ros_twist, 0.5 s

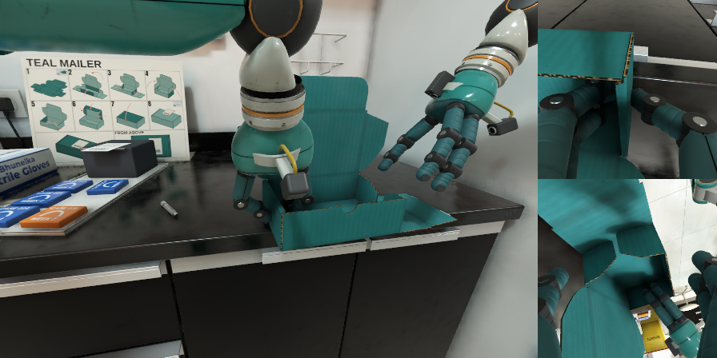R 504 -235 85, -7 54 -84, -98 14 17, 117, tips 0 -67 148, 12 68 148, -12 68 148. L 473 -28 28, 35 -4 -94, -12 99 -8, 0, tips 0 9 143, 12 -8 144, -12 -8 143. Base. Head -3 20. Camera 200 -6 181, 94 -5 -34, -6 -100 0

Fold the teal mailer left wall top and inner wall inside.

right_twist: {linear: {x: -0.014, y: 0.005, z: 0.045}, angular: {x: -0.21, y: 0.28, z: -0.58}}
right_gripper: {position: 0.109}
right_thumb: {thumb_x: 0.000, thumb_y: -0.005, thumb_z: -0.005}
right_index: {index_x: 0.000, index_y: 0.001, index_z: -0.005}
right_middle: {middle_x: 0.000, middle_y: -0.002, middle_z: -0.005}
left_twist: {linear: {x: 0.000, y: 0.000, z: 0.000}, angular: {x: 0.00, y: 0.00, z: 0.00}}
left_gripper: {position: 0.000}
left_thumb: {thumb_x: 0.000, thumb_y: 0.002, thumb_z: 0.001}
left_index: {index_x: 0.000, index_y: -0.003, index_z: 0.002}
left_middle: {middle_x: 0.000, middle_y: 0.000, middle_z: -0.004}
cmd_vel: {linear: {x: 0.000, y: 0.000}, angular: {z: 0.000}}
head: {pan: 0.00, tilt: 0.00}
